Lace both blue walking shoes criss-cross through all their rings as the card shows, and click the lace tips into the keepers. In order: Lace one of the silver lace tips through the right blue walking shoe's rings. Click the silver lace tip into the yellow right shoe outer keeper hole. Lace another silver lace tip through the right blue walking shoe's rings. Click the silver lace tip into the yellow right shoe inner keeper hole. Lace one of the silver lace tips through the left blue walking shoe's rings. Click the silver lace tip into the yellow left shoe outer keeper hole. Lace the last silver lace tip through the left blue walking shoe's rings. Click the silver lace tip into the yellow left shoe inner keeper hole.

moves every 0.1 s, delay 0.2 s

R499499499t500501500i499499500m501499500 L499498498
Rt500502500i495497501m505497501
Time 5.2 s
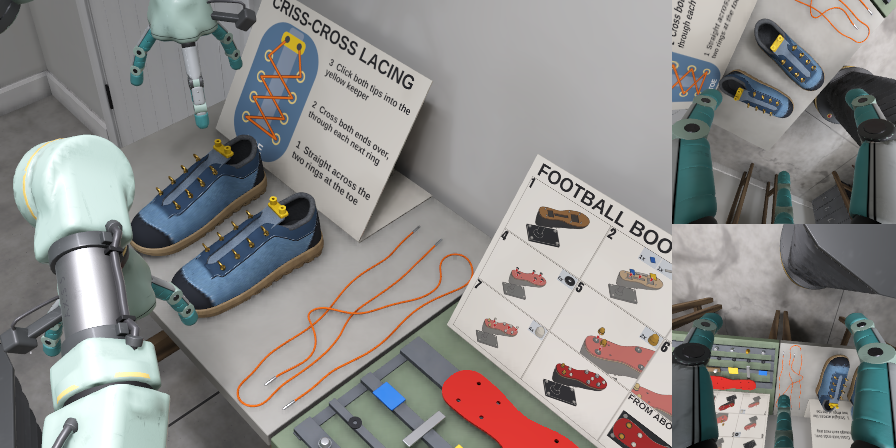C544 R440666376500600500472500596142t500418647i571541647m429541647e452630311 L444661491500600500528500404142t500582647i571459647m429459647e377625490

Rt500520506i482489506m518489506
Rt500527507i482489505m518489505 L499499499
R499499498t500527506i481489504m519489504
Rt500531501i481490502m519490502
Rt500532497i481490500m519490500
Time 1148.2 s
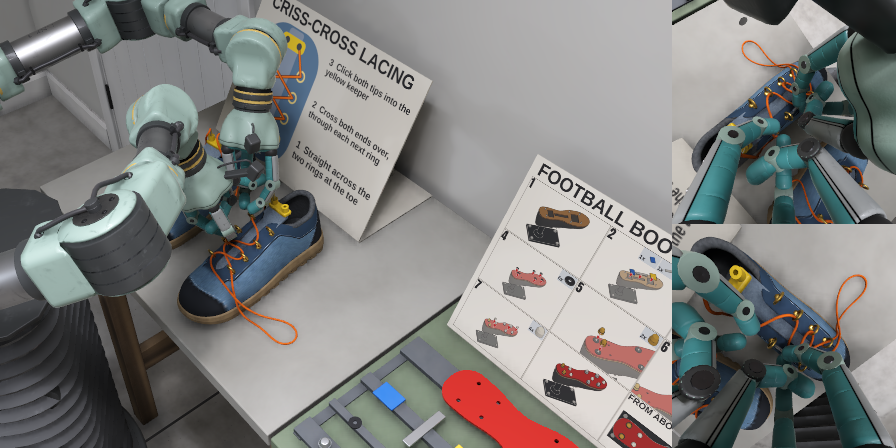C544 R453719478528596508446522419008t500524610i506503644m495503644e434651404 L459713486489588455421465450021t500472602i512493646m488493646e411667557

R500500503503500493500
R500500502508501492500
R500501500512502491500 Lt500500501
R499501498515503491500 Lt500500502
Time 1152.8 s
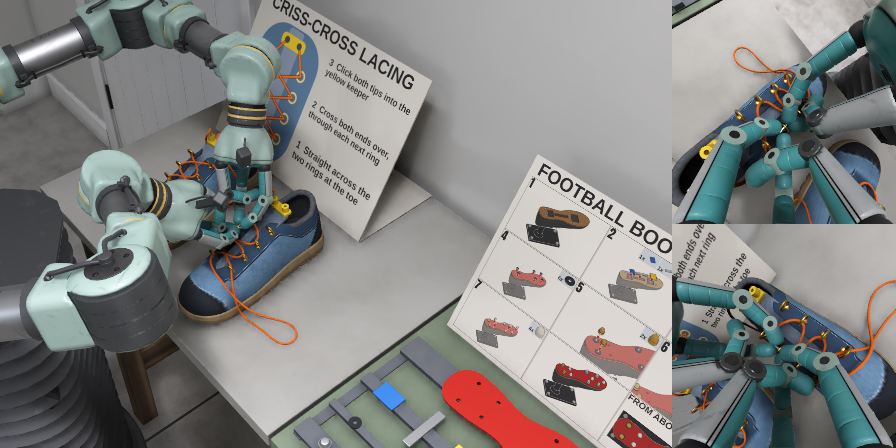C544 R454720479559572538455568441006t500524613i504500645m495500645e437660392 L457719483489586450418464455016t500472601i508495645m491495645e410672559

Li487505494m512506494
Lt500500498i486505493m514506493
Rt500500498i497501497m504501497 L498499498i485504491m516506490
Rt500500499i496502496m506502495 Li484503489m517505489
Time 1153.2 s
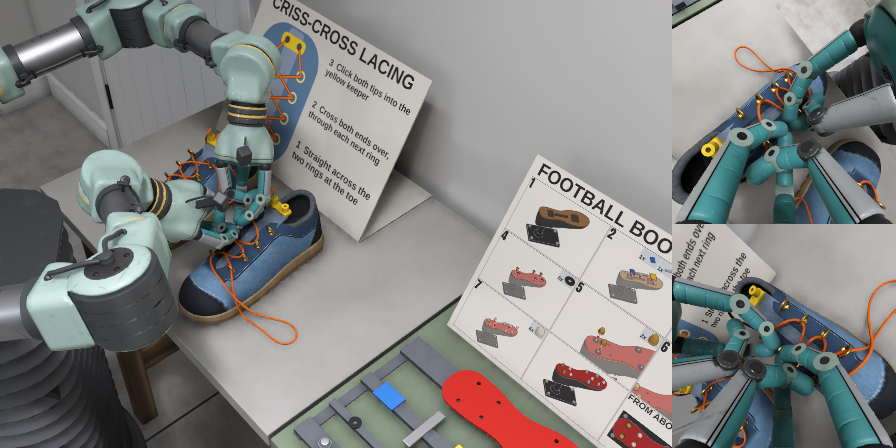C544 R454720479559572537455567441007t500524613i505500645m495500645e437660392 L457719484489586450418464455012t500472602i505499644m492497646e410672559

Ri495503496m508503495 Li484502490m518504489
Rt500500501i491502494m511502493 Li483500490m519502489
Rt500500502i489500494m513500493 Lt500500501i482498490m520500489
Rt500500501i485498493m516498492 Lt500500502i481497490m520499489
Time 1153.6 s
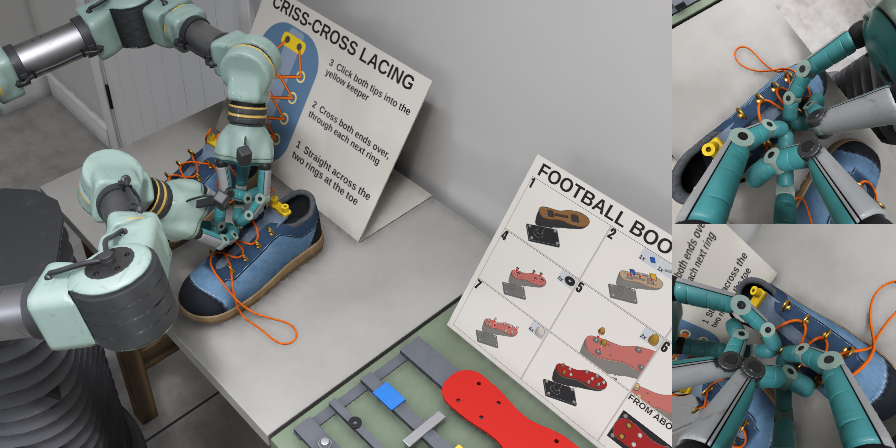C544 R454720480559571538456568441008t500524612i506503643m495503643e437660392 L457719484489586450418464455010t500472600i505500645m494499644e410672559

Li481497489m521498488
Lm521498488
Rt500500497i508505500m492505500
Rt500500498i507505500m493505500
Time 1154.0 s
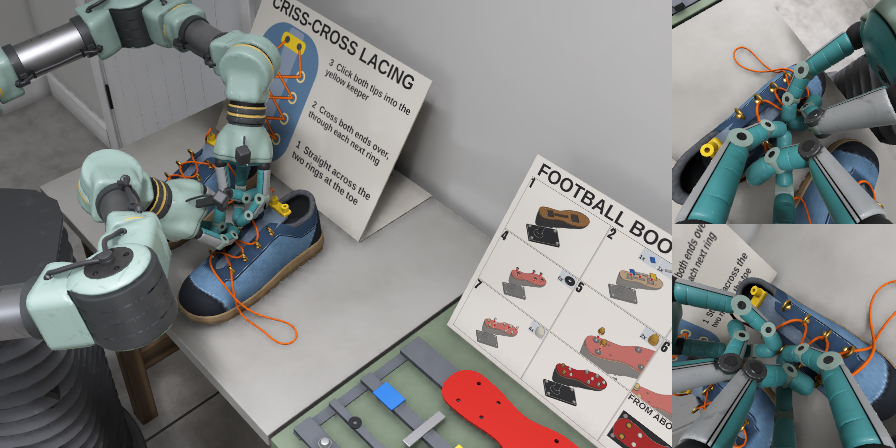C544 R454720480559571538456568441008t500524613i505503644m495503644e437660392 L456718484489586450418463455011t500472602i505497645m495497645e410672559

Ri507505500m493505500
Ri506503502m494504502
Rt500500501i502501502m498501502
Ri500500502m500499502
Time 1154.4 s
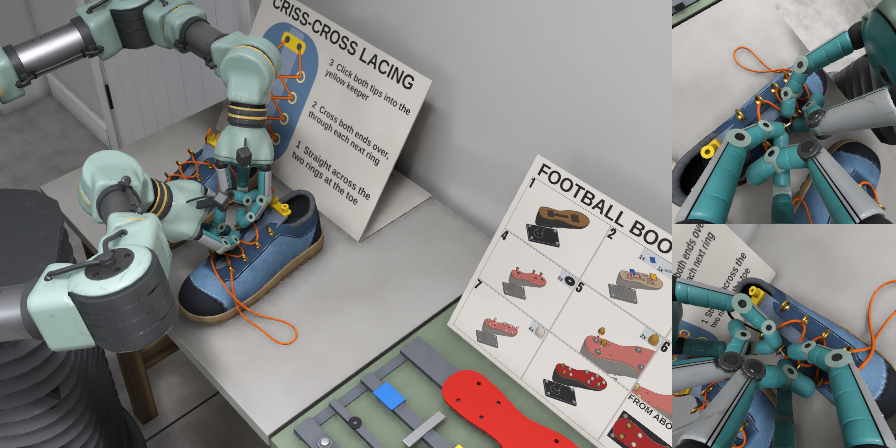C544 R454721479559572538455568441018t500524611i512507644m489507644e437660392 L457719483489586450418463455013t500472602i505495645m496493645e410672559

Rt500500502 Li496504497m502505498
Rt500500503m501499501 Li494507495m503510496
Ri499499501 Li491509492m503512495
Li489509490m506512493
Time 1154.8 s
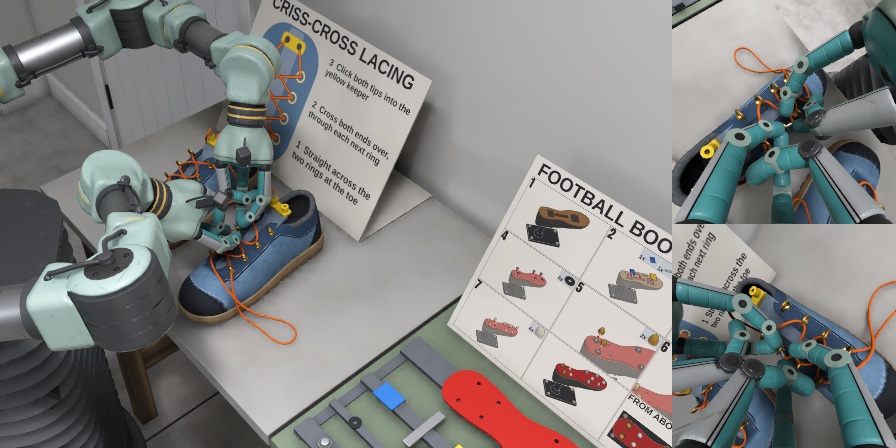C544 R454720479559572538455568441020t500524613i513507646m488507646e437660392 L457719483489586450418464455012t500472602i506496645m496495645e410672559

Li486507490m508511492
Lt500500498i484504489m511508491
Rm502499499 Li482500490m515505491
Rm503498499 Li481497489m517501491
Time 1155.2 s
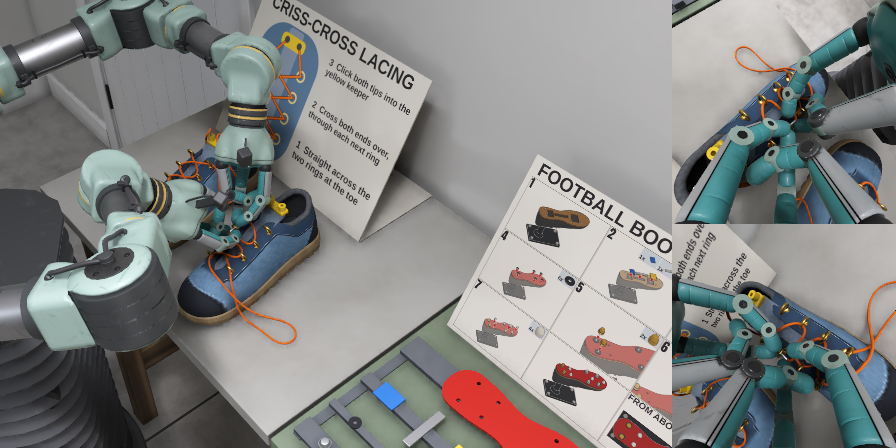C544 R454720479559572537455568441018t500524615i511506646m487508647e437660392 L457719483489586450418464455011t500472602i505503643m494502643e410672559

Rm504497498 Li481497490m519497492
Rm504497498
hold
Rm501500500
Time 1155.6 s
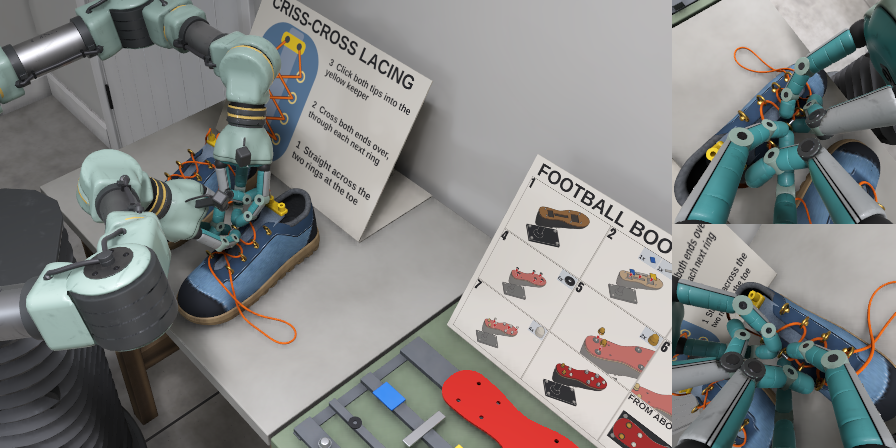C544 R453720479559572538455568441017t500524615i511506646m489506646e437660392 L457719483489586450418464455010t500472600i504499644m494499645e410672559

Rm499502501
Rm498503502
R497497497
R494495495m499501500 L500499500
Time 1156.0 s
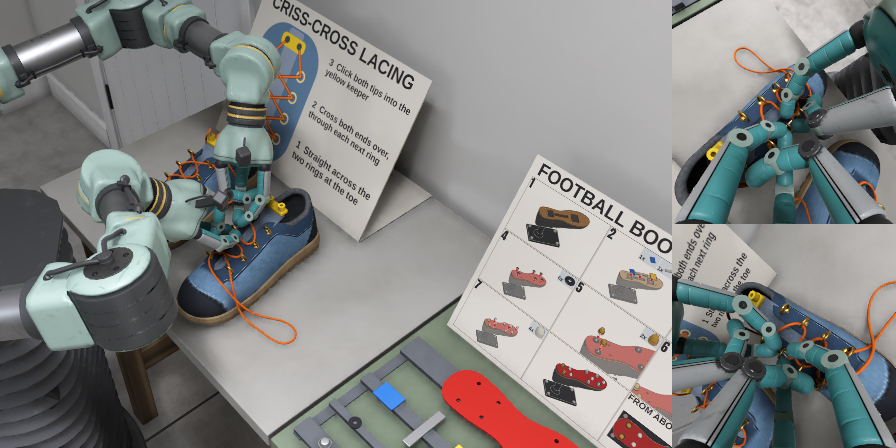C544 R453720479559572538455568441016t500524615i511506646m489506646e437660392 L457719483489586450418464455010t500472600i504498644m494498645e410672559

R488491491m500499500 L501498502501500499500
R483487488m500499499 L502498504
R483487488 L502496505505499495500
R486489490 L501494504509497491500
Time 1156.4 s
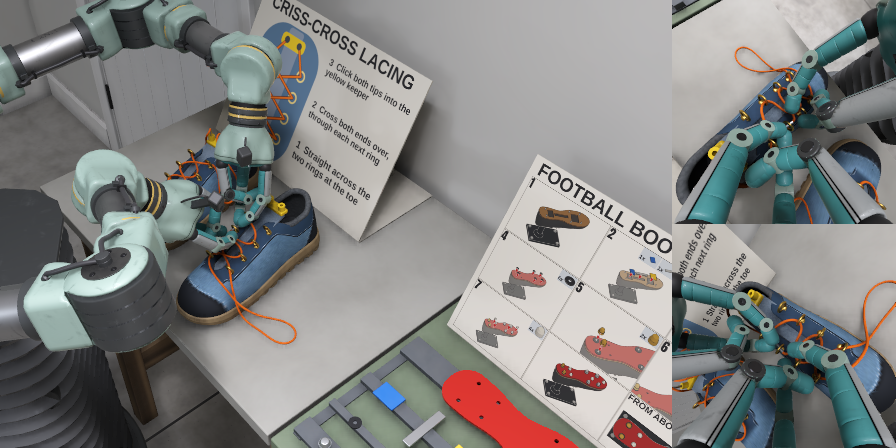C544 R451719478559572538455568441018t500524615i512506647m488507647e437659391 L457719484489586450418464455010t500472600i504497645m495498645e410672559

L499492503511496488500
R496496496 L497492504509494488500
L495493505506493489500
L493494507503491490500e488491513
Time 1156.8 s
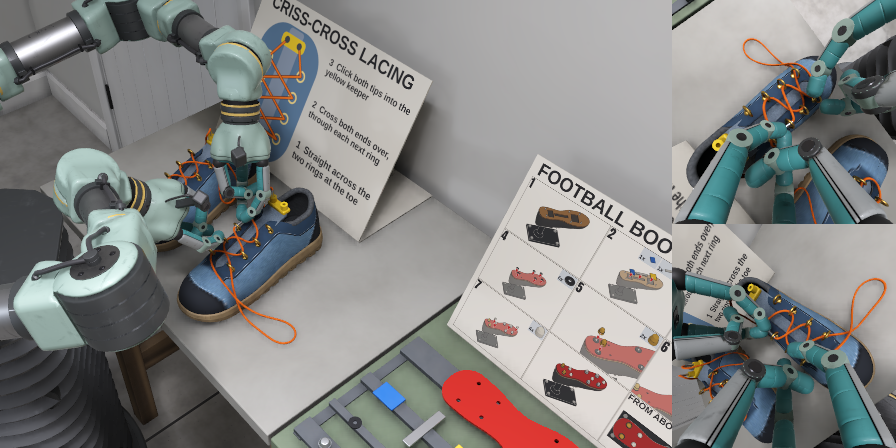C544 R448716475559571538455568441018t500524615i512506647m488507646e435656389 L458718485497590457417474451010t500472600i504497645m495497645e409669560

L492495508501490492500
L492495510499490493500i496503496m505503495
L492494508497492495500t500501499i494505494m506505494
L494492505497494497500i493506493m507505493
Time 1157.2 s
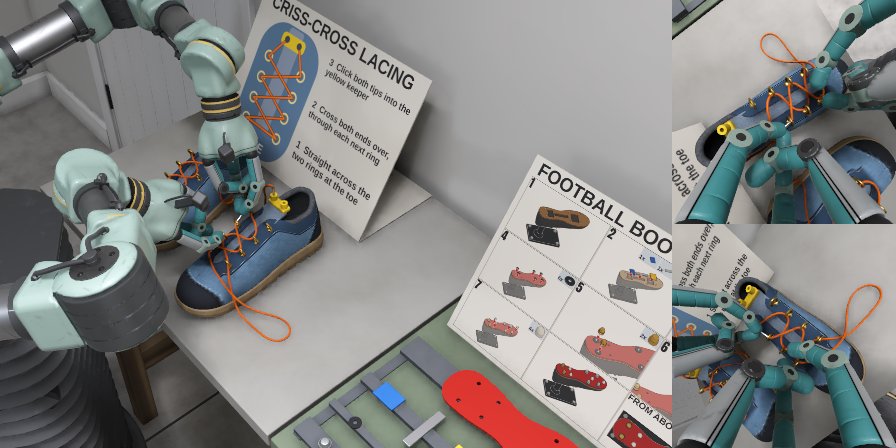C544 R447716474559572538455568441018t500524615i512506647m488507646e435655389 L457717488514592462421487441011t500472600i505496645m495497645e405665564

L497490501497496500500i491505492m511503492
L500488498498498504500t500500501i488502493m514501492
R501497499502498501500 L505490494496500510500i486499493m517498492
R504495499504496502500 L509493491494502516500
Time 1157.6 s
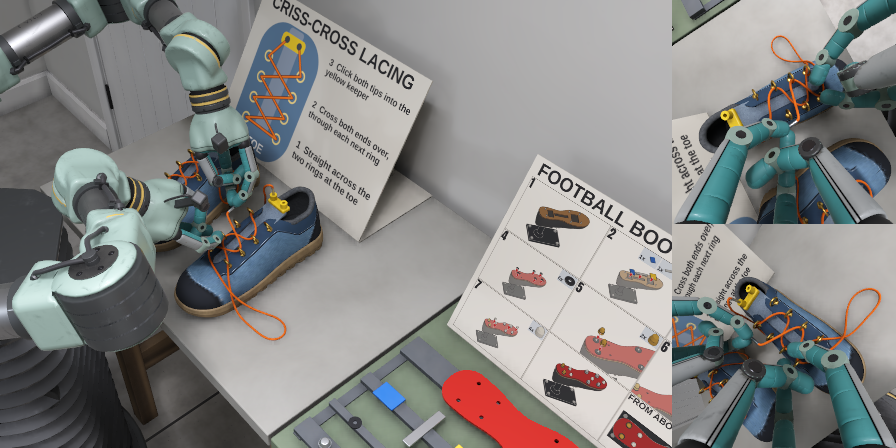C544 R447716475559572538455568441018t500524615i512506647m488507646e435655389 L455714490519590460424487436010t500473599i505502642m495502642e401665569

R508491498507492503500 L513496489493503520500
R512489498510489505500 L514497488492503521500
R514487498513487506500e495525454 L512498489493502518500
R515486497514486506500e493527454 L508498492494501514500
